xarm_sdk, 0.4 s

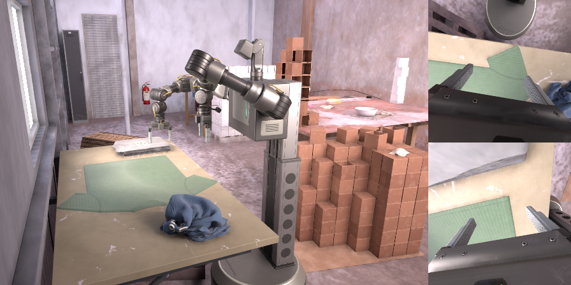R 475 -467 912, 0 0 -100, -100 -8 0, 110. L 315 -39 1027, 0 0 -100, 0 100 0, 110. Base. Camera 785 1553 1467, -30 -91 -27, -95 31 0
right.set_servo_cartesian([475.2, -466.7, 911.6, -179.8, 0.0, -85.3])
right.set_gripper_position(850)
left.set_servo_cartesian([314.5, -38.9, 1026.8, 180.0, 0.0, -180.0])
left.set_gripper_position(850)
base.move(0.0, 0.0, 0.0)

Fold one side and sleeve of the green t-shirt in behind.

right.set_servo_cartesian([475.2, -467.1, 908.6, -179.8, 0.1, -85.4])
right.set_gripper_position(796)
left.set_servo_cartesian([315.6, -37.2, 1016.8, 179.9, 0.0, -172.5])
left.set_gripper_position(796)
